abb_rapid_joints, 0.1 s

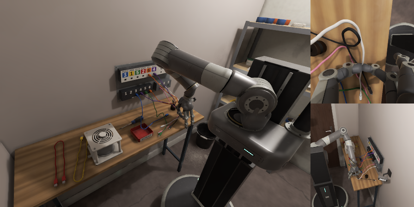R joints 60 75 -54 120 -62 -60 -71, -80 -431 858, 0 -10 -100, 7 99 -10, 0, tips 0 -11 159, 30 97 175, 0 8 162, -30 97 175. Torso joints 918. Base. Camera 655 163 1562, -52 -66 -55, -81 58 7
MoveAbsJ [60.2,75.2,-53.8,119.6,-62.3,-60.2,-70.8], vmax, fine, tool0;
g_MoveTo 0.0;
Set_thumb [0.0,-11.1,158.7];
Set_index [30.3,96.9,175.4];
Set_middle [0.0,7.8,161.8];
Set_ring [-30.3,97.4,175.3];
Set_torso [918.3];
Set_base [0.0,0.0,0.0];

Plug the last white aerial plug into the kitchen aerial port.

MoveAbsJ [58.9,74.1,-52.0,121.7,-57.6,-58.6,-71.9], vmax, fine, tool0;
g_MoveTo 0.3;
Set_thumb [0.0,9.5,142.8];
Set_index [30.3,94.4,176.2];
Set_middle [0.0,-25.1,133.9];
Set_ring [-30.3,95.8,176.1];
